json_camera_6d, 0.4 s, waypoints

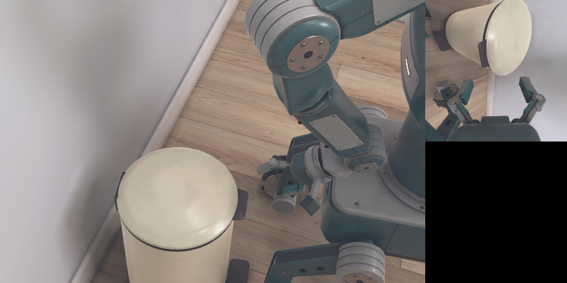R 114 78 1163, -73 33 60, -66 -56 -50, 70. Camera 1390, 4 -64 -77
{"arm": {"position": [0.114, 0.078, 1.163], "rotation": [-0.164, 0.763, -0.625, -0.660, -0.556, -0.505], "gripper": 0.070}}

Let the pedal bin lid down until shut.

{"arm": {"position": [0.119, 0.073, 1.155], "rotation": [-0.156, 0.764, -0.626, -0.658, -0.553, -0.510], "gripper": 0.070}}
